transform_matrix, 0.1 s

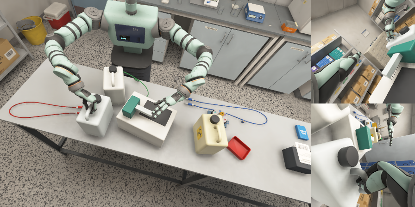R 682 -110 185, 49 -9 -87, 19 98 0, 0, tips 12 38 102, 19 40 104, 5 40 102. L 669 228 228, 33 -32 -89, -67 59 -46, 25, tips 47 -87 62, 23 -121 81, 4 -129 86. Base. Camera 1018 145 853, -53 6 -85, -5 99 11
right matrix: -0.851 0.190 0.489 0.682 0.165 0.982 -0.094 -0.110 -0.498 0.001 -0.867 0.185; gripper: 0.000; thumb: 0.012 0.038 0.102; index: 0.019 0.040 0.104; middle: 0.005 0.040 0.102
left matrix: -0.671 -0.665 0.327 0.669 -0.741 0.592 -0.317 0.228 0.018 -0.455 -0.890 0.228; gripper: 0.025; thumb: 0.047 -0.087 0.062; index: 0.023 -0.121 0.081; middle: 0.004 -0.129 0.086
base: 0.000 0.000 0.000

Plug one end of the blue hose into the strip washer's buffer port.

right matrix: -0.850 0.188 0.492 0.681 0.163 0.982 -0.093 -0.107 -0.501 0.001 -0.865 0.189; thumb: 0.020 0.074 0.074; index: 0.013 0.019 0.090; middle: 0.003 0.024 0.090
left matrix: -0.671 -0.665 0.328 0.668 -0.741 0.591 -0.319 0.228 0.019 -0.457 -0.889 0.228; thumb: 0.046 -0.087 0.062; middle: 0.003 -0.129 0.085
base: 0.000 0.000 0.001
